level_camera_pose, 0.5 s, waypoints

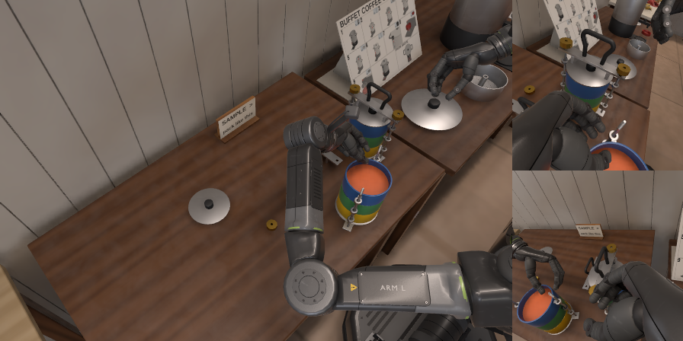R 439 613 675, -41 65 -63, -73 17 66, 20, tips 15 29 124, 21 65 125, 4 64 125, -12 65 121, -27 68 110. L 259 720 574, 71 67 -22, -14 -17 -98, 23, tips 13 -27 124, 21 -65 125, 4 -65 126, -13 -65 122, -28 -67 110. Base. Camera 883, -1 81 59, 100 1 0
R610653419459565437427517566020t500500500i500500500m500500500r500500500l500500500 L565680394571567478486483402023t500500500i500500500m500500500r500500500l500500500 B500500500

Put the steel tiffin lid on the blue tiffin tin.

R610653419459565437427517566021i500501500 L565667394571567478486483402021t501498500i501501500
